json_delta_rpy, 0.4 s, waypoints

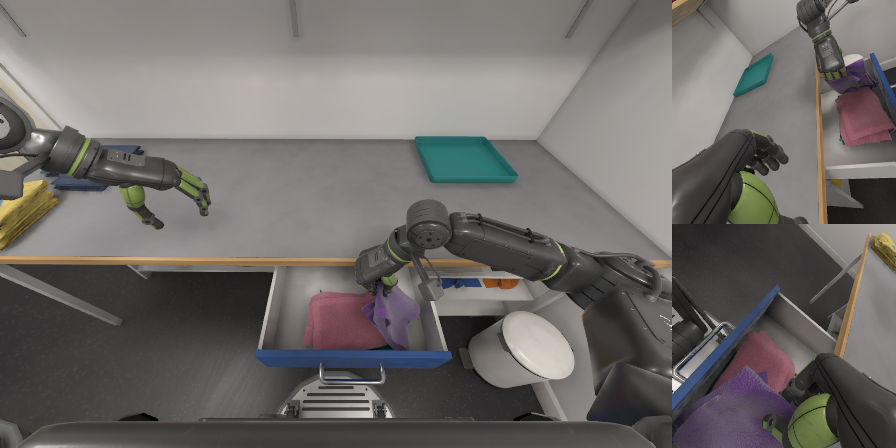R 328 -96 862, 0 -24 -97, 1 97 -24, 1, tips 24 31 124, 21 50 125, 4 45 125, -13 47 121, -28 49 109. L 391 294 1046, 1 -1 -100, -47 88 -1, 63, tips 15 -8 125, 21 -85 125, 4 -85 125, -13 -86 122, -28 -88 109. Base. Head 0 49. Camera 100 1 1354, 66 0 -75, 0 -100 0

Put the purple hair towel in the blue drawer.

{"right": {"position": {"x": 0.4, "y": 107.2, "z": -101.8}, "rotation": {"roll": -3.3, "pitch": 0.0, "yaw": -0.1}, "grip": 0.00, "thumb": {"thumb_x": -1.8, "thumb_y": 42.8, "thumb_z": -23.0}, "index": {"index_x": -4.2, "index_y": -26.4, "index_z": -14.9}, "middle": {"middle_x": 1.4, "middle_y": -9.7, "middle_z": -6.5}, "ring": {"ring_x": 0.2, "ring_y": -0.1, "ring_z": 0.6}, "little": {"little_x": 0.0, "little_y": 0.7, "little_z": 0.0}}, "left": {"position": {"x": -0.1, "y": 0.1, "z": 0.1}, "grip": 0.66, "thumb": {"thumb_x": -0.1, "thumb_y": 0.7, "thumb_z": 0.1}, "index": {"index_x": -0.2, "index_y": -0.8, "index_z": 0.3}, "middle": {"middle_x": 0.0, "middle_y": -0.2, "middle_z": 0.0}, "little": {"little_x": 0.0, "little_y": -0.4, "little_z": 0.1}}, "base": {"forward": 0.0, "left": 0.1, "turn_left": 0.0}, "head": {"pan": 0.1, "tilt": 0.0}}
